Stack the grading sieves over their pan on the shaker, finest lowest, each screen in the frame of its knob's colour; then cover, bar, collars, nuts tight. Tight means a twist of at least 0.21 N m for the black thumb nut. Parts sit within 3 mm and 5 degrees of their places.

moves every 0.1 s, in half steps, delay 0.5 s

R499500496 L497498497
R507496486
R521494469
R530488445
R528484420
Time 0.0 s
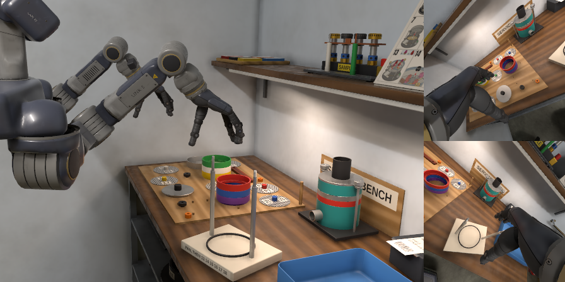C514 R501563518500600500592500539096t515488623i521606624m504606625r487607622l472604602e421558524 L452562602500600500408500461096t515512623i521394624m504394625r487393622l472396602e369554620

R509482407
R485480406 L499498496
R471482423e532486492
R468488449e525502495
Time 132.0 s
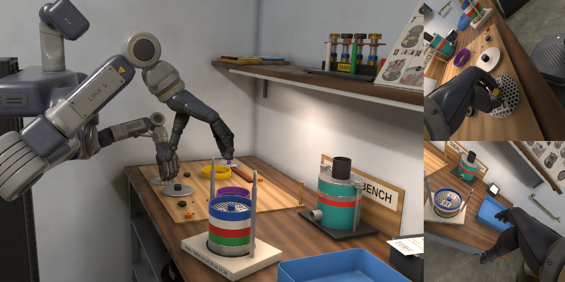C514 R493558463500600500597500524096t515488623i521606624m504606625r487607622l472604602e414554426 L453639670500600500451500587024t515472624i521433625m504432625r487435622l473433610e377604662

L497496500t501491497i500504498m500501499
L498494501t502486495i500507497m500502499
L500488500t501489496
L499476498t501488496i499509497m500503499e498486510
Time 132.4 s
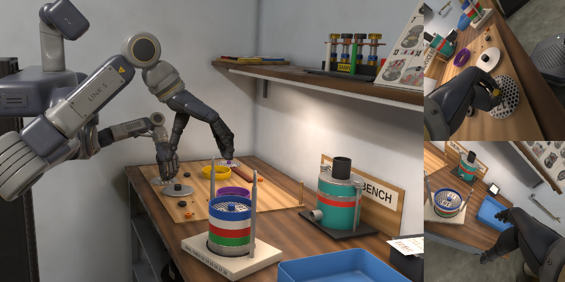C514 R493558463500600500597500524096t515488623i521606624m504606625r487607622l472604602e414554426 L453639670500600500451500587016t515469624i521438625m504439625r487440622l473438610e377604662

L502464499t501487495i499510496m500504498
L518462506500494500500t502485495i499511497
L539464512500486500500t502484494i499511496m500505498
L563470520500478500500t503481493i499513496
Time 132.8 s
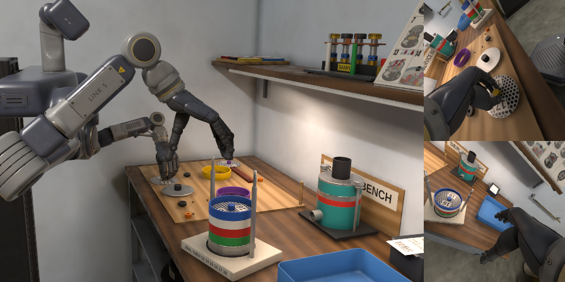C514 R493558464500600500597500524096t515488623i521606624m504606625r487607622l472604602e414554426 L453638670500600500451500587012t515466624i521438625m504439625r487443622l472441610e377603662

L585474528500472500500t503480492i499514495m501505498
L595478531500468500500t503479492i499515495m501507498r500502500l500502500e563468520
L595484531502468499500e562468516
L595490531502468499500e564474509
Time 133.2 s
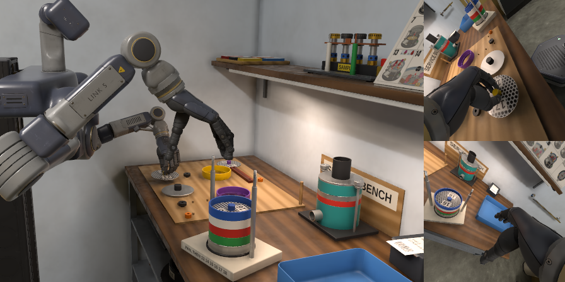C514 R492558463500600500597500524096t515488623i521606624m504606625r487607622l472604602e414554426 L455632671500600500449500586012t515466623i521438625m504440624r487443622l472441610e378600664

L597496529502466499500t502481493i500514495m500506497e568474504
L597498529502466499500t502483495i500513496
L592498530502468499500t502485495i500512496m500505498
L572498524502476499500t501486495i499511496m501504498
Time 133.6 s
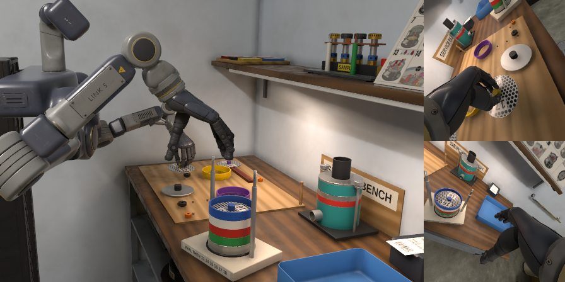C514 R493558464500600500597500524096t515488623i521606624m504606625r487607622l472604602e414554426 L472626676500600499433500574011t515465623i521438625m504440625r487443622l472441610e390594669

L548498517502484499500t501488496i499509497
L523498509502490499500t501489496
L507498502t501491497i499507498m500503499
Lt501491498
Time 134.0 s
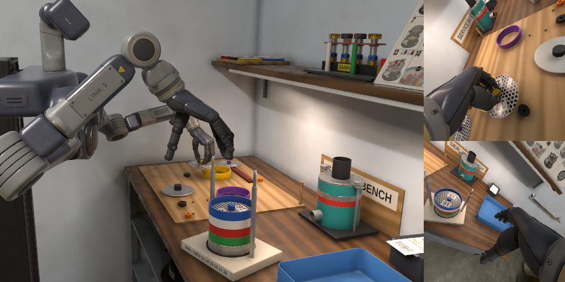C514 R493558464500600500597500524096t515488623i521606624m504606625r487607622l472604602e414554426 L497625684500600499415500553011t515466624i522439626m504441625r487445622l472443610e410587670

Lt501490497
Li499508497
hold
hold
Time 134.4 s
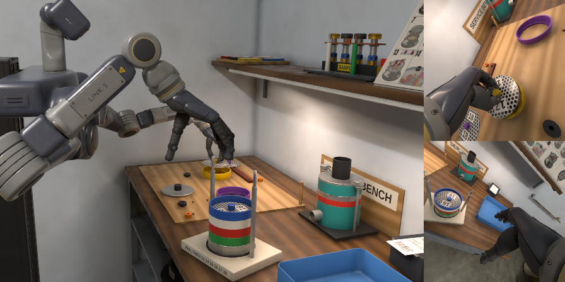C514 R493558463500600500597500524096t515488623i521606624m504606625r487607622l472604602e414554426 L506625687500600499410500544012t515467624i521439625m504440625r487445622l472443610e416584669

hold
hold
Lt502489497
hold
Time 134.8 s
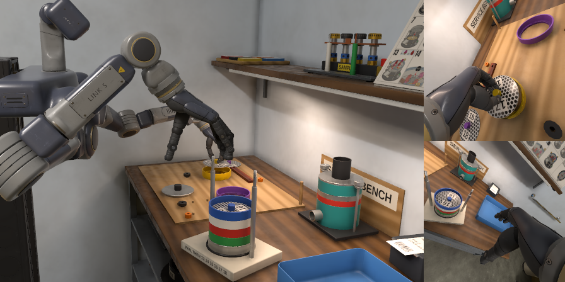C514 R493558463500600500597500524096t515488623i521606624m504606625r487607622l472604602e414554426 L506625687500600500410500543012t515467624i521439625m504440625r487445622l472443610e416584669

hold
L500506500503500497500
L500516500506500495500
L500520500509500495500
L500520500507500496500
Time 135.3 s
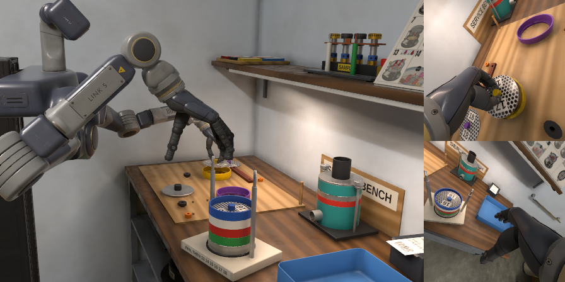C514 R493558463500600500597500524096t515488623i521606624m504606625r487607622l472604602e414554426 L506625687500600500410500543012t515467624i521439625m504441625r487445622l472443610e416584669

L499520498503500497500
L499516498502500499500
L497510497
L495510494e496502501
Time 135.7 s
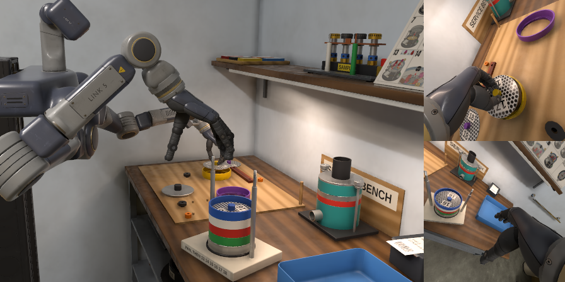C514 R493558463500600500597500524096t515488623i521606624m504606625r487607622l472604602e414554426 L507628687502600503410501543012t515467624i521439625m504441625r487445622l472443610e415586668

L496512495494500502500e503496500
L498516501490500503500
L500518503491500505500
L498518501493500504500
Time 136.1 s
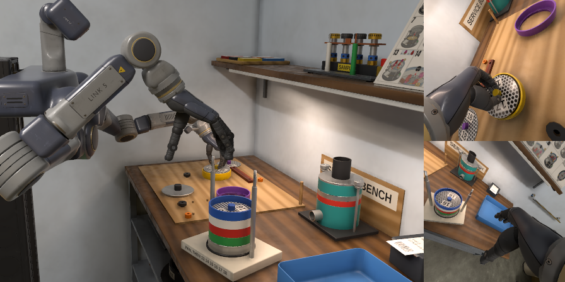C514 R493558463500600500597500524096t515488623i521606624m504606625r487607622l472604602e414554426 L507632687503600506410500543012t515467624i521439625m504441625r487445622l472443610e413589668

hold
Lt500489497i500508498
L497502500t500487496i500509498m500503499
hold
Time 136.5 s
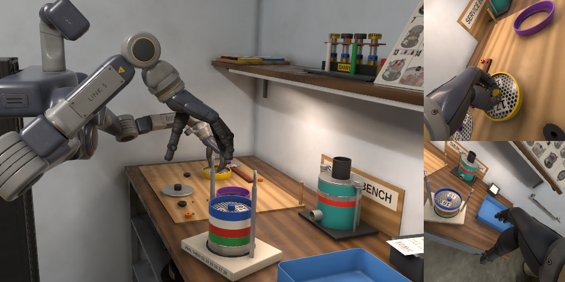C514 R493558463500600500597500524096t515488623i521606624m504606625r487607622l472604602e414554426 L507635687501600501410501543012t515467624i521439625m504441625r487445622l472443610e414589667

Lt500492498i500506498m500502499
Lt501497499i500502499m500501499
Lt501501500i500499500m500499500r500499500l500499500
Lt501502500i500497500m500498500r500497500l500497500
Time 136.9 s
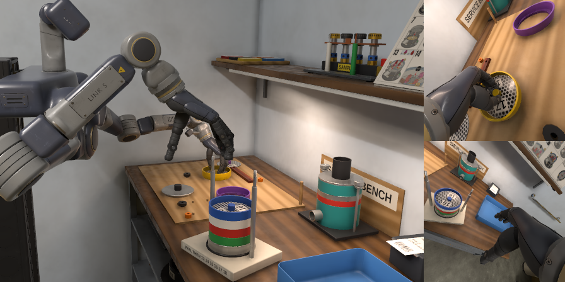C514 R493558463500600500597500524096t515488623i521606624m504606625r487607622l472604602e414554426 L507637687500600499410501543012t515467624i521439625m504441625r487445622l472443610e416589667

L497498500t500503500i499496500m500496500r500496500l500496500
L497484500t500504500i499496500m500495500r500495500l500495500
L497470500503500500500t500512500i500489500m500488501r500487500l500484500
L499462498t500515500i500486500m500485501r500483500l500484500
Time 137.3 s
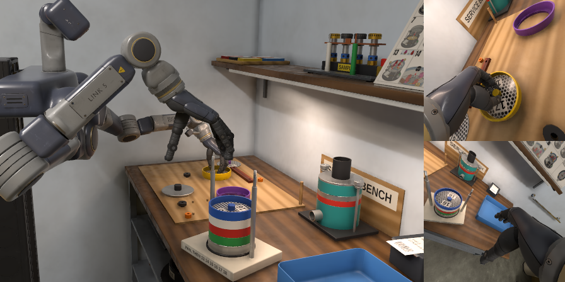C514 R493558463500600500597500524096t515488623i521606624m504606625r487607622l472604602e414554426 L507637687501600499410501543013t515468624i521439625m504440624r487445622l472443610e416589667

L499464498m500488500l500487500
L500478500r500490500l500491499
L498492501
hold
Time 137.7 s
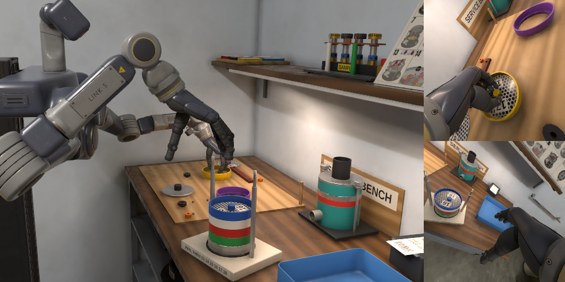C514 R493558464500600500597500524096t515488623i521606624m504606625r487607622l472604602e414554426 L506635687500600499410501543022t515472624i521434626m504435624r487439622l472437610e416588667

hold
hold
Lt500503500i500496500m500496500r500496500l500497500
Lt500512500i500488500m500487500r500488500l500490499
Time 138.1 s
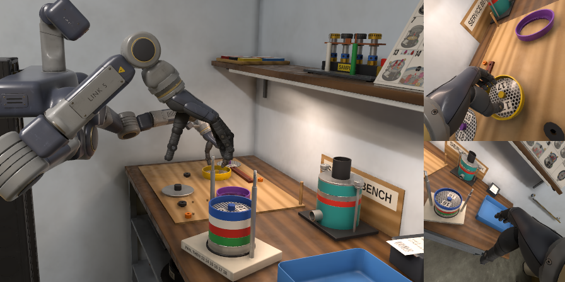C514 R493558463500600500597500524096t515488623i521606624m504606625r487607622l472604602e414554426 L507629687500600500410500543049t515485624i521421625m504421625r487422622l472420609e416586668

Lt500520500i500480500m500480500r500483500l500484496
Lt500522498i500483499m501477499r500480499l501484494
Lt500523494i500476492m501479496r500477494l500479488
Lt500522491i500479490m500477490r501478491l499480486
Lt500518491i500484491
L499500498t497510493i500490493m500490493r500490494
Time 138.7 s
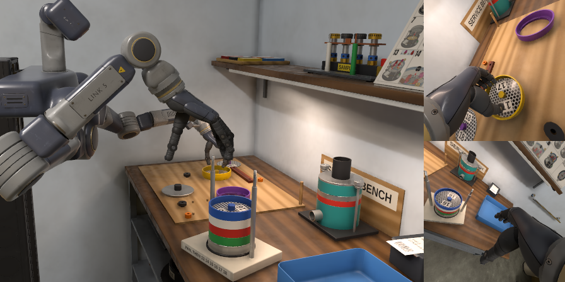C514 R493558463500600500597500524096t515488623i521606624m504606625r487607622l472604602e414554426 L507629687500600500410500543059t515490624i521416626m503416625r487415622l472413609e416586668

L497510497t499504496m500496497r500494496l500497497
L497524497t501501499
L499532498r500498499
L499532498l500499499
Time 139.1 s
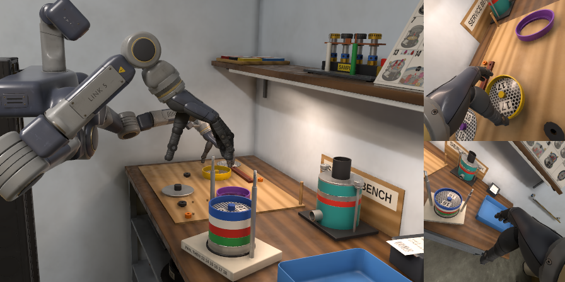C514 R493558463500600500597500524096t515488623i521606624m504606625r487607622l472604602e414554426 L507629687500600500410500543096t515520619i521387619m504387621r487387617l472387596e416586668

L499528498
L497524500
L497514500
hold
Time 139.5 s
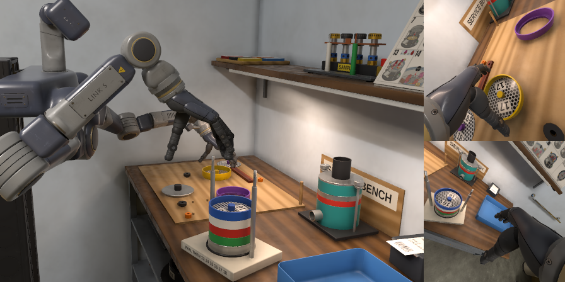C514 R493558463500600500597500524096t515488623i521606624m504606625r487607622l472604602e414554426 L506632687500600500410500543096t514530612i521377613m504376614r488376610l471381590e416587667

hold
hold
hold
Lt500493504i500507506m500508506r500509506l501508507
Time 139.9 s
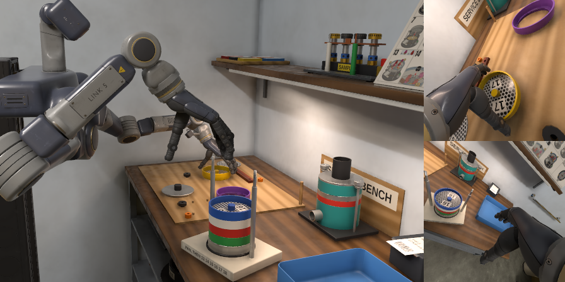C514 R493558463500600500597500524096t515488623i521606624m504606625r487607622l472604602e414554426 L507639687500600500410500543096t515530613i521377612m504376614r488375610l471380589e416590666

L499498498t500488507i500511508m500512508r500513509l501511510
Li500512508m500512508r500512508l501511509
Lt500499501i500506503m500501500r500504503l500503503
Lt500498500i500503501m500498498
L497502500500498500500t500495501i500505501m500500499r499500500
Lt500490504i500506503m500504502r500504502l500503502
Li500507503
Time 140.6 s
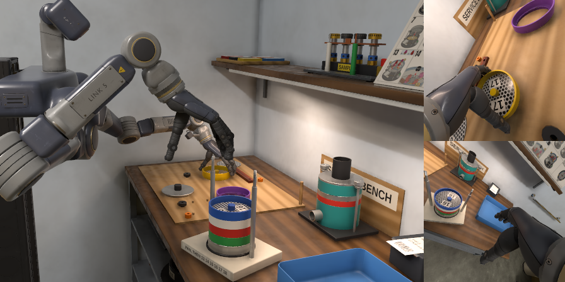C514 R493558463500600500597500524096t515488623i521606624m504606625r487607622l472604602e414554426 L507639686500600500410500543096t515525616i521382617m504383619r488383616l472387596e416590666

Lt500491503i500509504m500504502
Lt500489504i499510505m500505502r500503501l500501501
L497498500t499489504i499511505r500504501
Lt499489504i499513505m500506502
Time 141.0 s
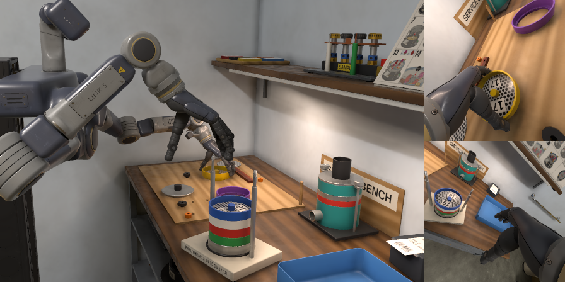C514 R493558463500600500597500524096t515488623i521606624m504606625r487607622l472604602e414554426 L507639686500600500410500543096t515523617i521385619m504384619r488388619l472391599e416590666

L499496498t498488504
L499490498t498486504i499514505m501506501
L498474501t498484504
L500460497502502499500e499478511
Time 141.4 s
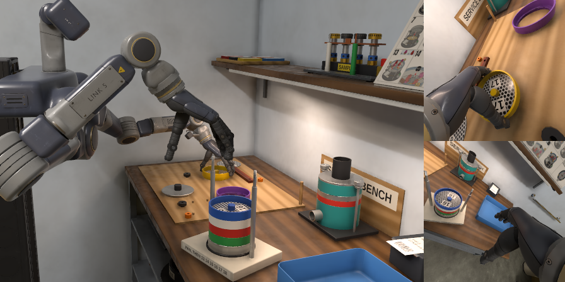C514 R493558463500600500597500524096t515488623i521606624m504606625r487607622l472604602e414554426 L507639686501600500410501543096t516520619i521384619m504386622r487390620l472396602e416591666

L502454477502506499500t498483504i499515505m501507501r501504501
L507454455500510500500
L514454432500512500500t497482504i499517506m501509502r501506502
L517454414500514500500
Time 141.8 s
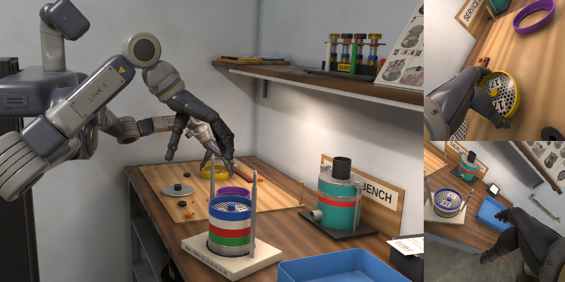C514 R493558464500600500597500524096t515488623i521606624m504606625r487607622l472604602e414554426 L507638686500600500410500543096t516520619i521385620m504387622r487390620l472396602e416590666

L515454405498514501500t497481505i499518506m501510502
L515452405500512500500t497480505i499519506r501507502e514488499
L513454406500510500500t497478505e517484499
L511454406498510501500e522486495
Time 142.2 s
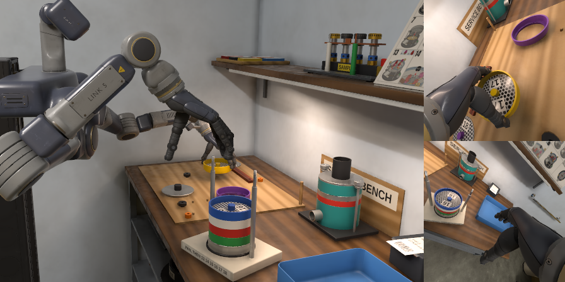C514 R493557464500600500597500524096t515488623i521606624m504606625r487607622l472604602e414554426 L509627677501600500413500549096t516519619i521385619m504386621r487389620l472396602e416587668

L511454406t497475505i499519506m501511502r501507502e525488492
L511454406499504498500e525486492
L511454406499504498500t497473505i498520506r501508502
L508454406
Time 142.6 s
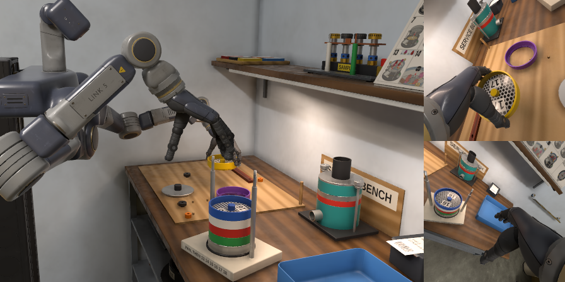C514 R493558463500600500597500524096t515488623i521606624m504606625r487607622l472604602e414554426 L512618659500600501417500556096t516520619i521385619m504386622r487390620l472396602e418586667

L506454407t497472505i498521506m501512502r501509502
L506452407500498500500e539472484
L503452407500496500500e540466483
L503454407499494498500e542466478
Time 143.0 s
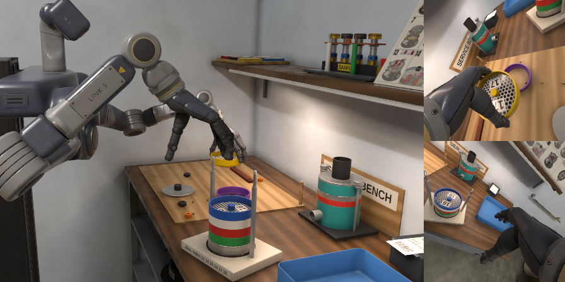C514 R493558463500600500597500524096t515488623i521606624m504606625r487607622l472604602e414554426 L515608638500600500420500560096t516519619i522385619m504386622r488390620l472396602e423583666

L503454407499492498500
L501454406500490500500
L501454406500488500500
L499454408499486498500e547454459
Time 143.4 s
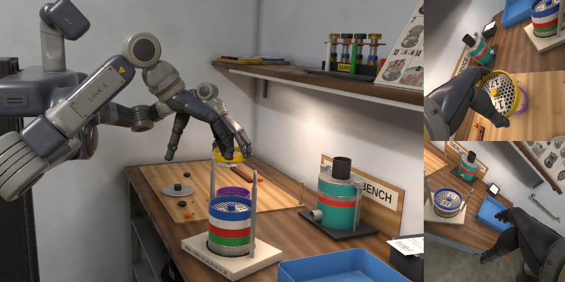C514 R493558463500600500597500524096t515488623i521606624m504606625r487607622l472604602e414554426 L517598617500600500419500559096t516519620i521385619m504386621r487390620l472396602e431578663

L496454407499484498500
L496454407500482500500t496474505i498522507m502514503r501510503
L495454406500482500500
L495454406500480500500
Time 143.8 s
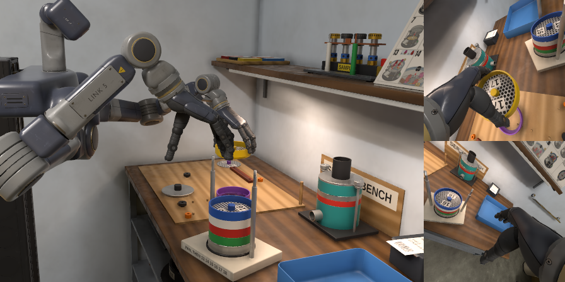C514 R493558463500600500597500524096t515488623i521606624m504606625r487607622l472604602e414554426 L518587593500600500415500553096t516518620i521385619m504386621r487389620l472396602e444568655

L493454407500476500500e536448424
L491456407499474498500e531442415
L489460405499472498500
L490466402500470500500
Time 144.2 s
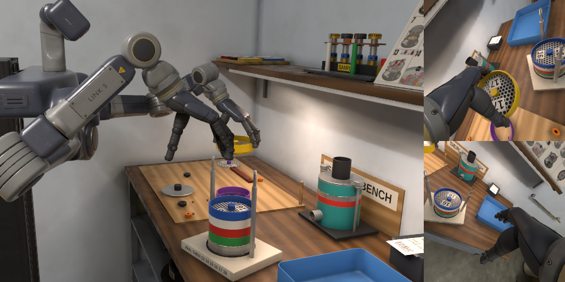C514 R493558463500600500597500524096t515488623i521606624m504606625r487607622l472604602e414554426 L518579575500600500409500543096t516519620i521385619m504386622r487390620l472396602e451560646

L490472402500468500500t496474505i498521506m501512502r501510503
L488482404499468498500
L486508413499470498500e499484398
L487536431500474500500r501512503e497500414
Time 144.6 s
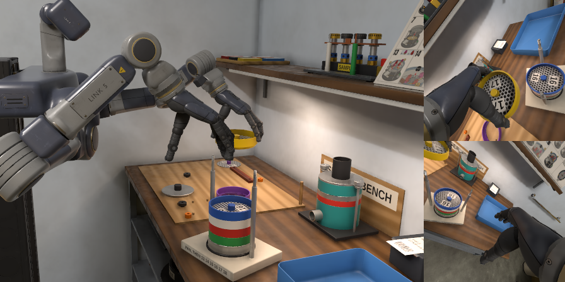C514 R493558463500600500597500524096t515488623i521606624m504606625r487607622l472604602e414554426 L518569553500600500403500525096t515520619i521385620m504387622r487390620l472396602e460549629

L490566454500480500500e501526445
L494590474499488498500e507544474
L496600485499494498500e508548491
L495596488500496500500
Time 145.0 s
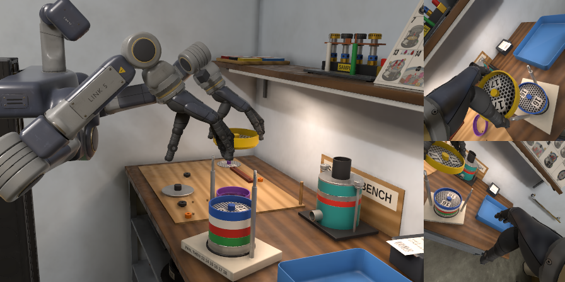C514 R493558463500600500597500524096t515488623i521606624m504606625r487607622l472604602e414554426 L516565531500600500400500501096t515519619i521386620m504387622r487390620l472396602e463541604

L495576494
L495552497
L496526501499498498500t495475505i498520506m502513502
L497506503
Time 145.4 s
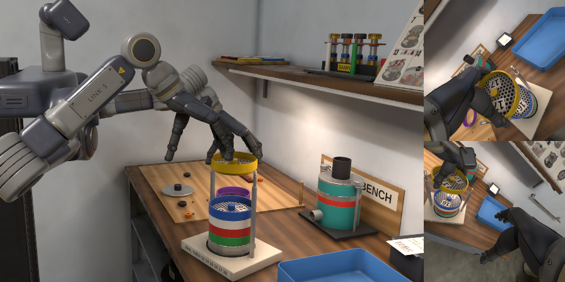C514 R493558463500600500597500524096t515488623i521606624m504606625r487607622l472604602e414554426 L515581521500600500401500487096t515519619i521386620m504387622r487390621l472396602e463545592

L498498504500500500500
hold
Lt495476505r502513503
hold
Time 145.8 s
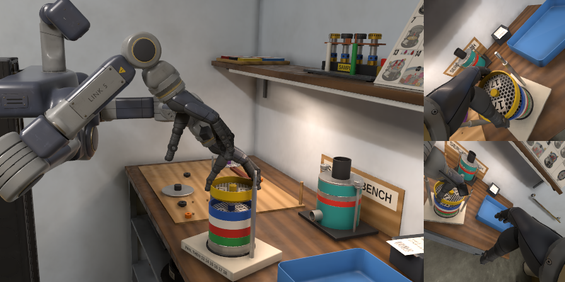C514 R493558463500600500597500524096t515488623i521606624m504606625r487607622l472604602e414554426 L514597520500600500401500486096t515520619i521386620m504387622r487390621l472396602e465554592

hold
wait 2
L495498504
hold
hold
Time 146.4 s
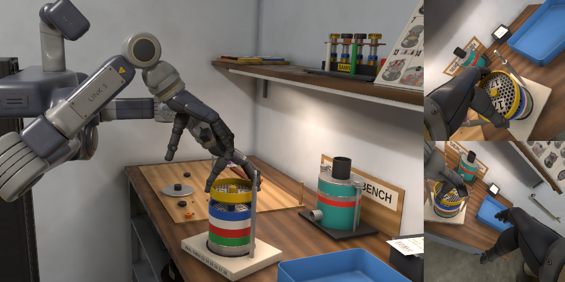C514 R493558463500600500597500524096t515488623i521606624m504606625r487607622l472604602e414554426 L514597520500600500401500485096t515520619i521386620m504387622r488391621l472396602e465555592

hold
hold
Lt497476505i498519506
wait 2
L497508503507500499500
L497520505513500500500m501513502r501514504
L497522503508500501500
L498518501
L496510498
L497506497
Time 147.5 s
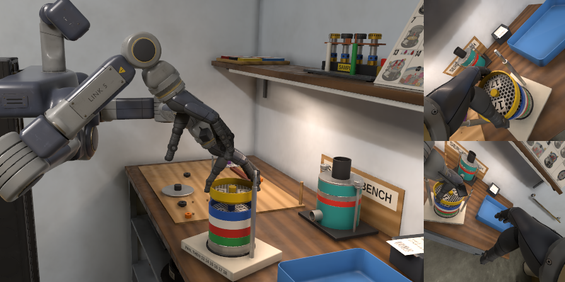C514 R493558463500600500597500524096t515488623i521606624m504606625r487607622l472604602e414554426 L514597520500600501401500485096t515520619i521386620m504387622r488391621l472396602e465555591

L497504500492500499500
L497504505485500497500e506508529
L498502507487500497500
L498500504
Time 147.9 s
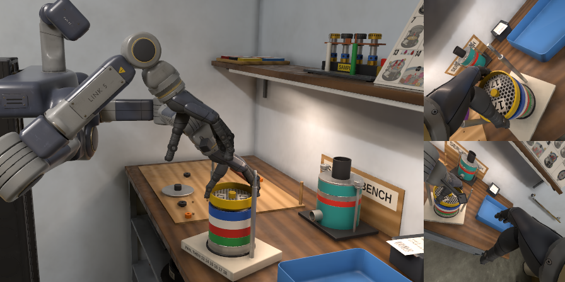C514 R493558463500600500597500524096t515488623i521606624m504606625r487607622l472604602e414554426 L514602521500600506401501485096t515520619i521386620m504387622r487391621l472396602e464557590

L498502501
L497502500
hold
hold
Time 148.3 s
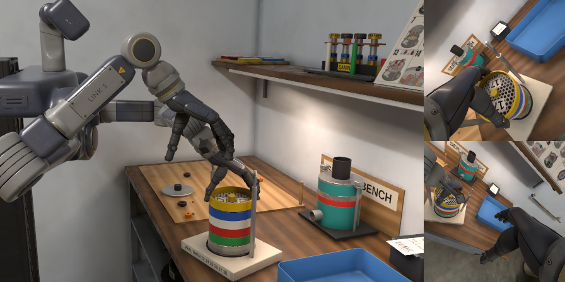C514 R493558463500600500597500524096t515488623i521606624m504606625r487607622l472604602e414554426 L514603520501600500401501485096t515520619i521386620m504387622r487391621l472396602e465558593

hold
L497500503
L495500504
hold
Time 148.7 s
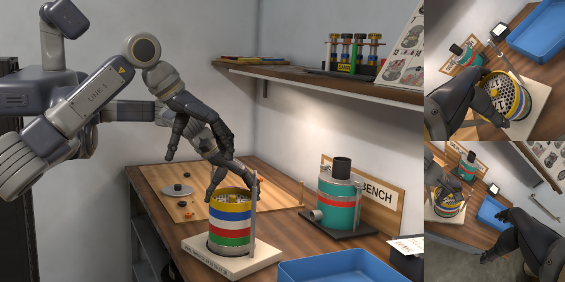C514 R493558463500600500597500524096t515488623i521606624m504606625r487607622l472604602e414554426 L514604521501600498401501485096t515520619i521386620m504387622r487391621l472396602e465559594

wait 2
Lt498488503i499509503m501507501r501507502
Lt499500500i500500501m500500501r500500501
Lt500502499i500499499m500499499r500499499l500498499
L498496501t499503498i500499499m500498498r500498498l500497498
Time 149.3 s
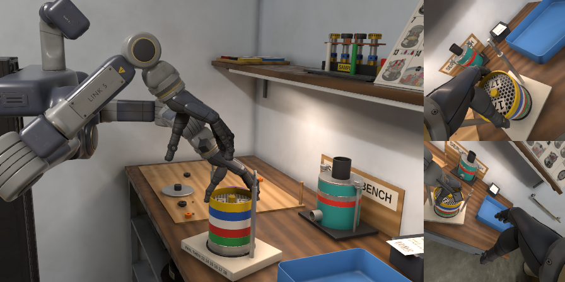C514 R493558463500600500597500524096t515488623i521606624m504606625r487607622l472604602e414554426 L514604521501600498401501485096t515520619i521386620m504387622r487391621l472396602e465559594

L498482501t501503498i500499498m500497497r500497498l500496497
L496464501501500502500t502506495i499499497m500493494r500490493l500490492
L496452501504500502500t498507494i500491491m500492494r500488491
L498452501t497505496i500494493e497470487
L498470501t498501499i500496497
Ll499496496
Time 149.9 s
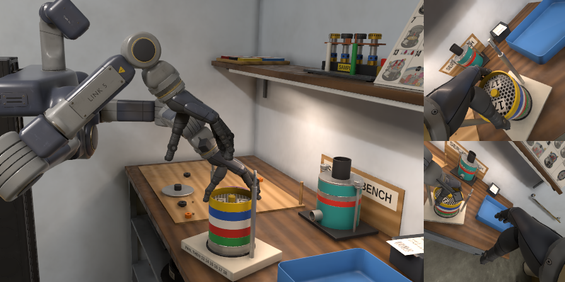C514 R493558463500600500597500524096t515488623i521606624m504606625r487607622l472604602e414554426 L514603521501600498401501485096t516523617i521383619m504385620r487388620l472394601e465558594

L498496501
hold
hold
Ll499496497
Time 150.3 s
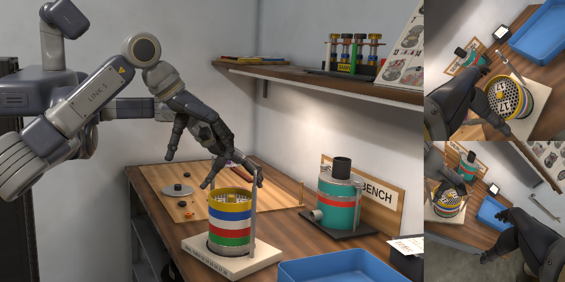C514 R493558463500600500597500524096t515488623i521606624m504606625r487607622l472604602e414554426 L514595521500600500401500485096t515531612i521377613m504377614r487377611l473386595e465554592

hold
Ll499496496
L498494504
L502474512
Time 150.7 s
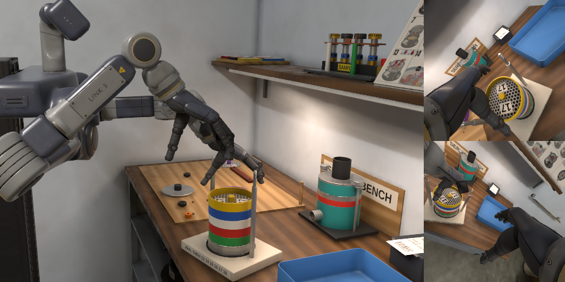C514 R493558463500600500597500524096t515488623i521606624m504606625r487607622l472604602e414554426 L514594521500600500401500485096t515530613i521377613m504376614r487376610l472385594e465553592

L505450522500502500500
L511424535500504500500
L516408544500504500500e494452528
L519412557500504500500
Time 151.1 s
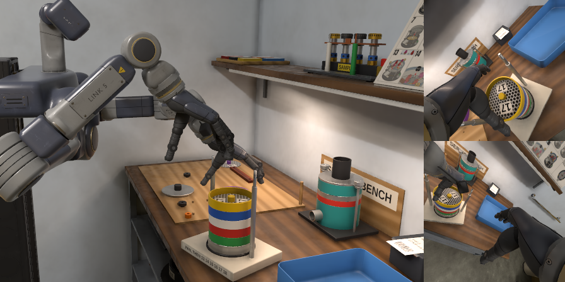C514 R493558463500600500597500524096t515488623i521606624m504606625r487607622l472604602e414554426 L514594521500600500401500485096t515530613i521377613m504376614r487376610l471380590e464553592

L519430570500504500500
L520464587
L519496601500502500500
L514524605500500500500e493520592
